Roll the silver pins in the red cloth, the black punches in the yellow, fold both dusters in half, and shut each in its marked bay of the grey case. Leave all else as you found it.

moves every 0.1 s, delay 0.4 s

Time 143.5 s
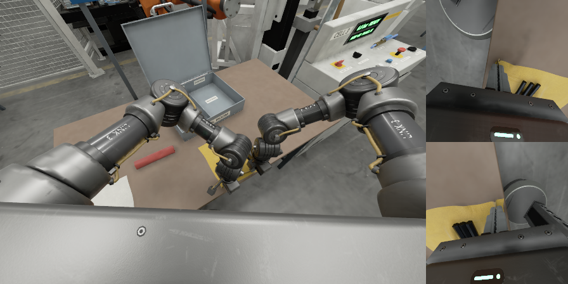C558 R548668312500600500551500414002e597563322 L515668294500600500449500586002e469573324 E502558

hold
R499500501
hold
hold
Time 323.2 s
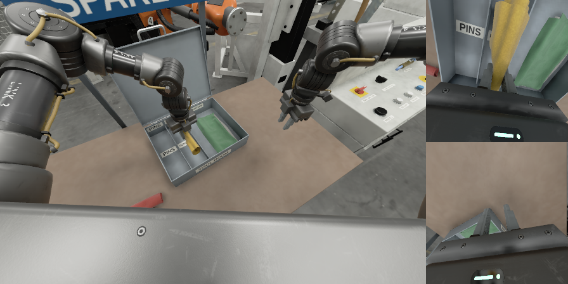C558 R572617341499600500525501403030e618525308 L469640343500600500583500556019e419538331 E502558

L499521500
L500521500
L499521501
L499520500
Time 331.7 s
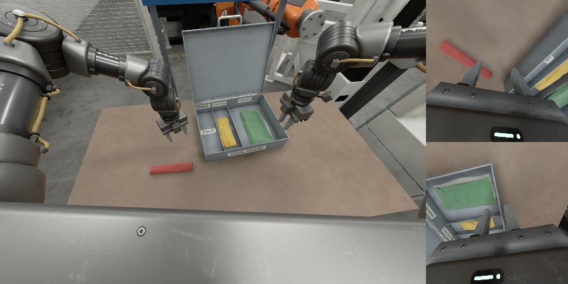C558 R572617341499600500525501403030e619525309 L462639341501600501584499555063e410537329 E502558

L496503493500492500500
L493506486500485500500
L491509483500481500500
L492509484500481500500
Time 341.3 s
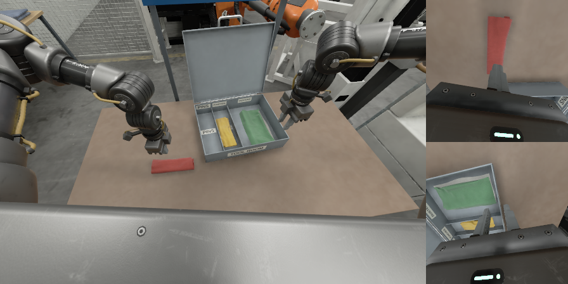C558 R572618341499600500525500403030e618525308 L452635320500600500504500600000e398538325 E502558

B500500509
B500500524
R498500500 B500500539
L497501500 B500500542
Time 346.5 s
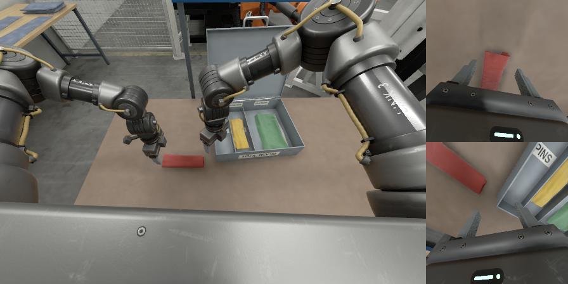C558 R500635327500600499559500580080e551532325 L442651325500600500504500600084e390550322 E502558

R481521496500481501500e483523499 L501506500
R482531496500481501504e486539501 L501507501500500500504
R486540497500481500500e489548501 L500507501
R490542498500482500500e490547499 L500506500
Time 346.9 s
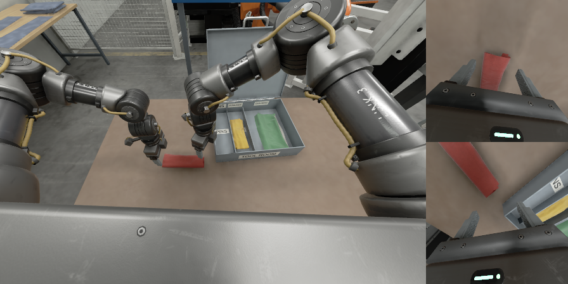C558 R491639325500600500535500594084e541533324 L442654325500600500504500600088e391552322 E502558

R495528498500489500500e496529498
R498510499e499510499 Le502497501
L501500499
hold
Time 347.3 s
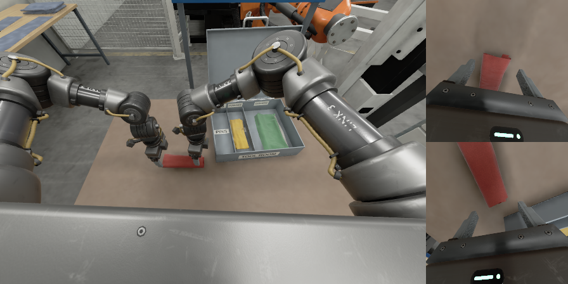C558 R484654324500600499508501600088e535551323 L442657325500600500504500600092e391554322 E502558

R501502500500500500496 L500502500500500500497
R499509501501499500500e501511499 L500509499500500500497
R497516501501499501494e501522499 L500517498
R498519501e502527499 L501520499
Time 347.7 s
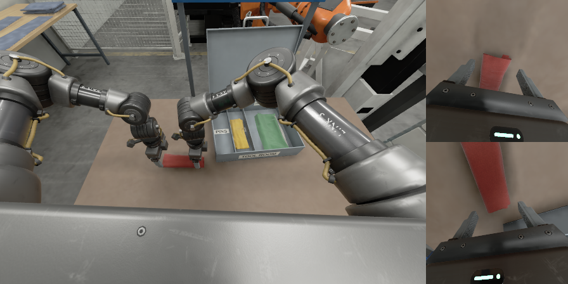C558 R484657324500600500504500600088e535554323 L442657325500600500504500600092e391554323 E502558

R500519501e503527498 L501519500
R500515501e502523497 L501515500
R500513499e500518497 L500512499
R500510499 L500509499500500499497
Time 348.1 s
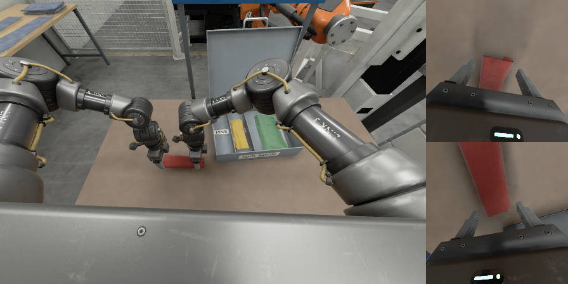C558 R483663324500600500503500600082e536561323 L442663325500600500504500600089e393558323 E502558

R500506500500500500497 L500506500
R500503500 L500503501
hold
L500500500
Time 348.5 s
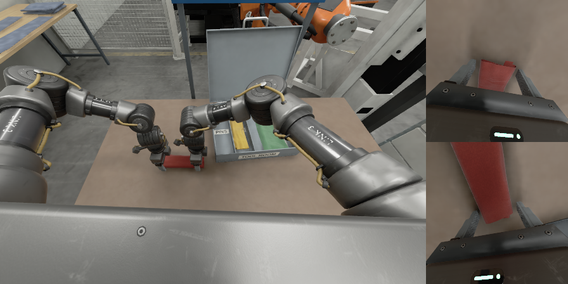C558 R483669324499600500503500600082e536569322 L442669325500600500504500600089e393563322 E502558

R500500500500500500495 L500500499500500500494
hold
L500500500
R500500500500500500492 L500500500500500500491
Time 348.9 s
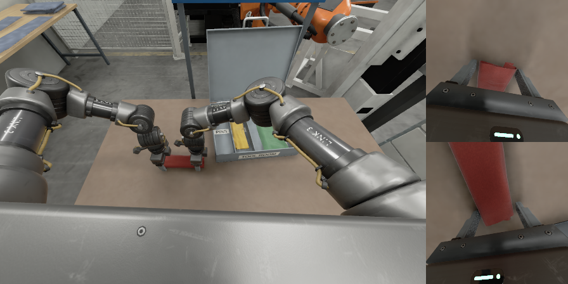C558 R483669324500600500503500600079e536569322 L442670325501600500504500600086e393563322 E502558

hold
R500500500500500500490 L500500500500499500490
hold
hold
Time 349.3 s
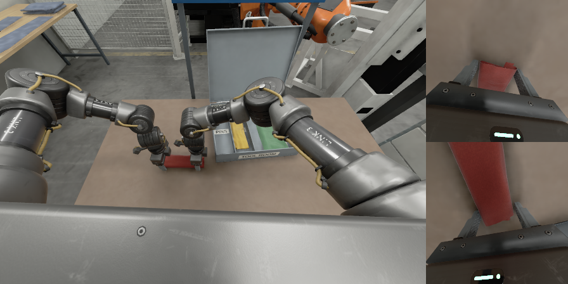C558 R483670324500600500503500600066e536570322 L442670325501600500504500600071e393563322 E502558

hold
R501500499500500500490 L500500500500500500490
R501500500500500500490
R500500500
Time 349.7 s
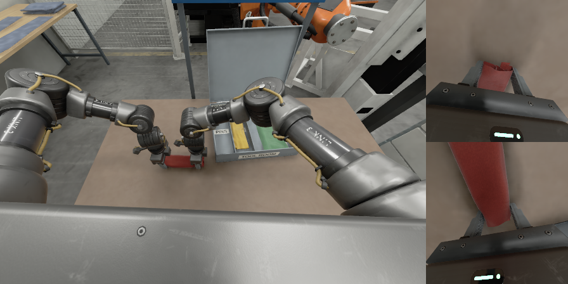C558 R483670324500600500503500600056e536570322 L442670325501600500503500600061e393563322 E502558

hold
R500500500500500500492 L500500500500500500490
L500500500500500500490
hold
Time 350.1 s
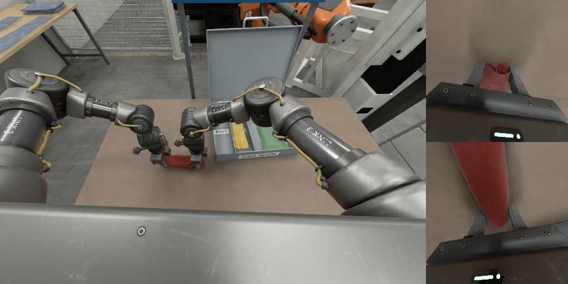C558 R483670324500600500503500600046e536570322 L442670325501600500503500600051e393563322 E502558

hold
R500499499500500500493 L500500500500500500493
hold
R500500500
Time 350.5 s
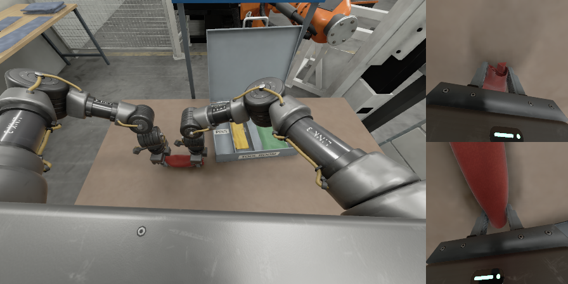C558 R483670324500600500503500600038e536570322 L442670325501600500503500600041e393563322 E502558

hold
hold
hold
R500500500500500500494 L500500499500500500493
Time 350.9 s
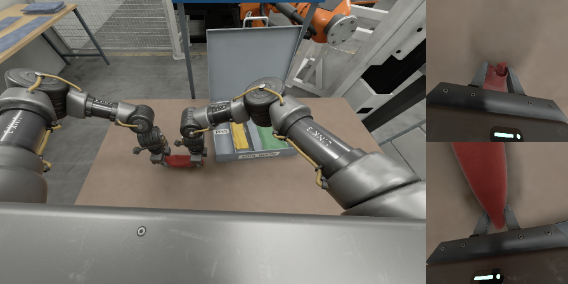C558 R483669324500600500503500600031e536570322 L442670325501600500503500600034e393563322 E502558

hold
hold
hold
R500500500500500500493 L501500500500500500493
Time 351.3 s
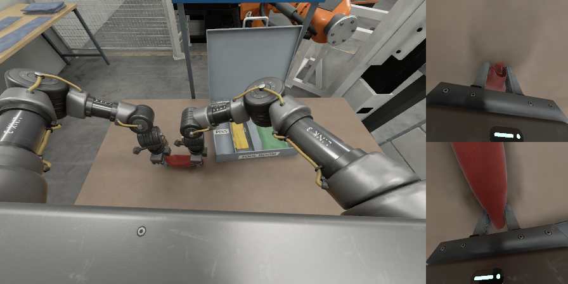C558 R483670324500600500503500600031e536570322 L442670325501600500503500600027e392563322 E502558

hold
hold
L500500500
R501499499501500500494 L500500500500500500493
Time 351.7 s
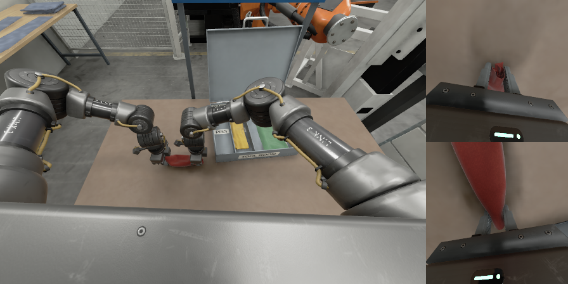C558 R483670324500600500503500600018e536570322 L442670325501600500503500600020e393563322 E502558

hold
R500500500500500500500
hold
R500500500
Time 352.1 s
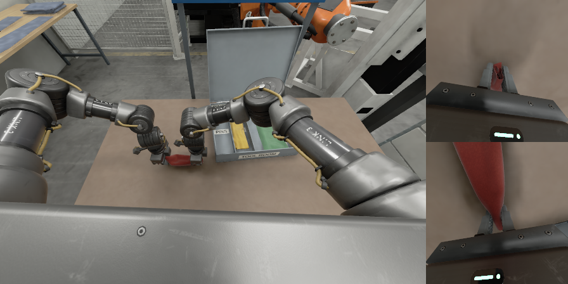C558 R483670324500600500503500600012e536570322 L442670325501600500503500600013e393563322 E502558

hold
R500500500500500500496 L500500500500500500495
R500500500
R500500500500500500496
hold
R500500500500500500495
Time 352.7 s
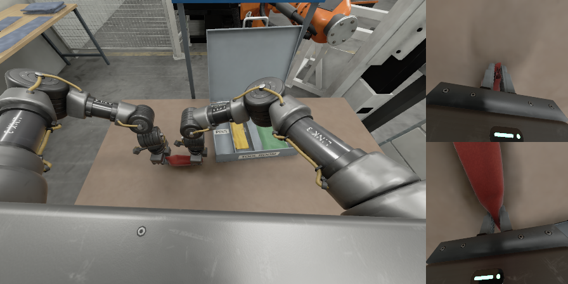C558 R483670324500600500503500600012e536570322 L442670325501600500503500600013e393563322 E502558

hold
hold
hold
hold
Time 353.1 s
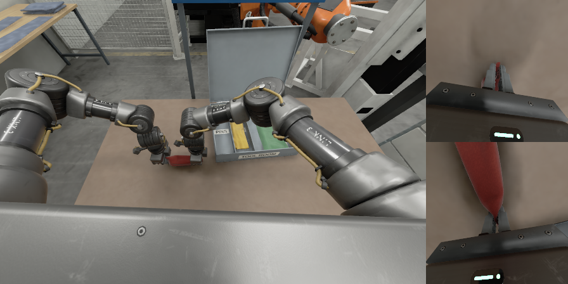C558 R483670324500600500503500600007e536570322 L442670325501600500503500600009e393563322 E502558

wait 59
L500500500500500500505
hold
hold
hold
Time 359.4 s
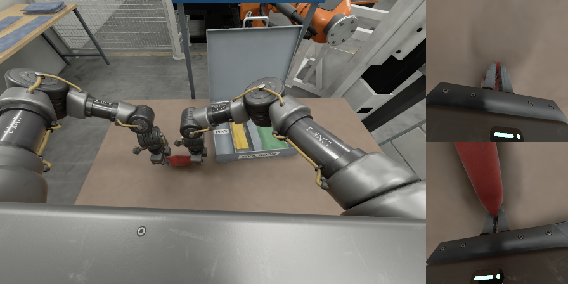C558 R483670324500600500503500600005e536570322 L442670325501600500503500600009e393563322 E502558

L500500500500500500493
L500500500500500500493
L500500500500500500494
hold
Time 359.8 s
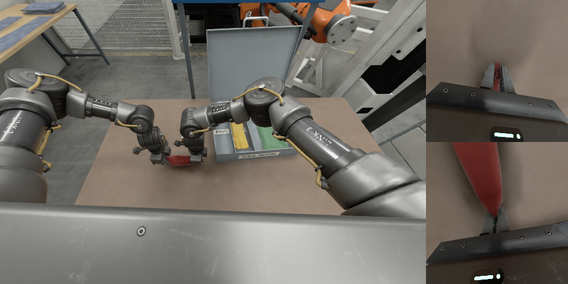C558 R483670324500600500503500600005e536570322 L442670325501600500503500600014e393563322 E502558

hold
hold
hold
hold
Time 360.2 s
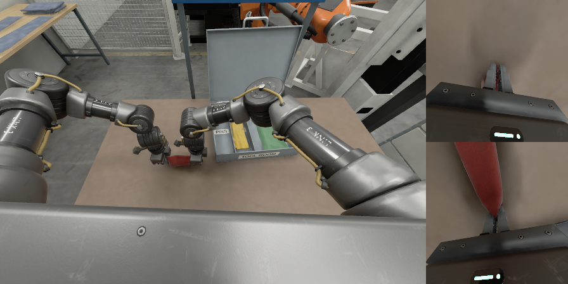C558 R483670324500600500503500600005e536570322 L442670325501600500503500600007e392563322 E502558

R501498500 L500498499
R501497500 L500497499
R500496500 L501496500
R500495500 L501495500
R500493500 L500494500
R500492500 L500493500
R500491499 L500492500
R500490499 L500491500
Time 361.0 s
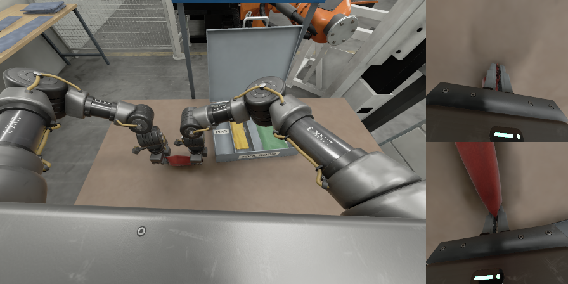C558 R483668324500600500503500600005e536569322 L442668325501600500503500600007e392562322 E502558

R500490500 L500489500
R500489500 L500488499
R501488500 L500488499
R501489500 L500489499
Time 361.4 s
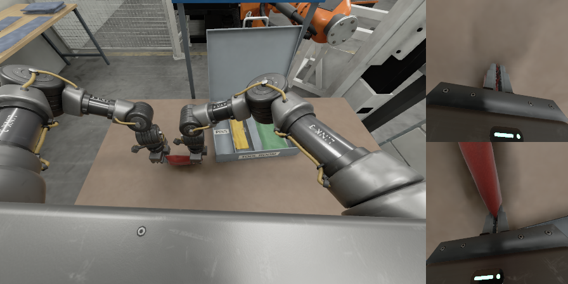C558 R483665324500600500503500600005e537566322 L442666325501600500503500600007e392560322 E502558

R500493499 L501493500
hold
R500499500
hold
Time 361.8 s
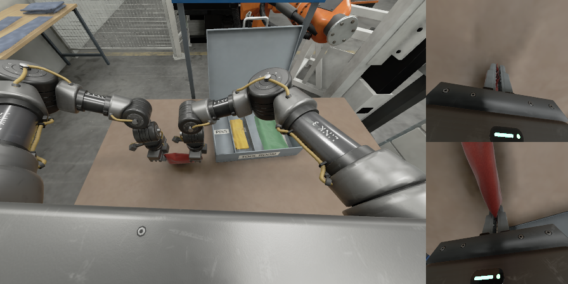C558 R483661324500600500503500600005e538563323 L442661325501600500503500600007e391557322 E502558

hold
R501489500 L500489501500501501500
R502479500500501500500 L501478502500502501500
R502474501 L502473503500502501500
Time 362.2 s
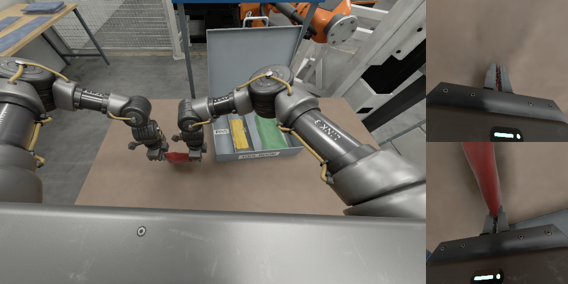C558 R483660324500600500503500600005e537563323 L442660325501600500503500600007e391557322 E502558

R502475500500502500500 L502474503500502501500
R501474500 L502474504500502500500e501477500
R501475501500502500500e502477502 L502475504500502500500
R503475502499502499500e501472501 L504475505500502500500
